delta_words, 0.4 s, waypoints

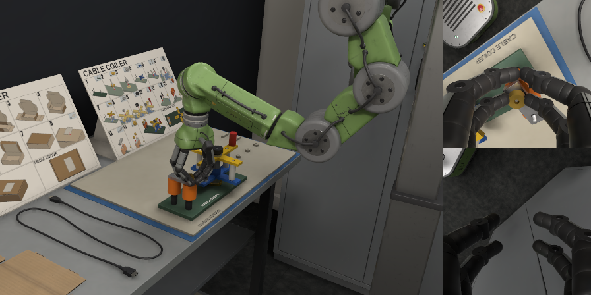R 553 577 1801, -1 100 -1, -29 0 96, 36, tips 18 -26 147, 18 26 147, -18 26 147, -18 -26 147. L -32 615 1173, 0 100 0, -92 0 -40, 0, tips 18 9 143, 18 -5 141, -18 -16 146, -18 16 146. Base. Camera 737, 3 41 91, 100 -7 0

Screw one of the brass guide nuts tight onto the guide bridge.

R right 0i500500500m500500500r500500500 L left 15 cw 50 open 1t500499500i500501499m500513495r500486495 B500500500
